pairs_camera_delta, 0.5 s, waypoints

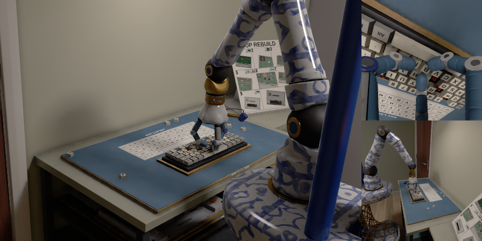R 93 84 1455, -6 93 36, -69 22 -69, 20, tips 0 -18 132, 15 9 132, -16 9 132. Base. Camera 635, 6 -93 -36

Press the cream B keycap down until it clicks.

position x=-5 y=-4 z=-7 grip=-8 thumb thumb_x=+0 thumb_y=+5 thumb_z=+0 index index_x=-3 index_y=-1 index_z=+0 middle middle_x=+3 middle_y=-2 middle_z=+0 | base forward=+0 left=+0 turn_left=+0.0
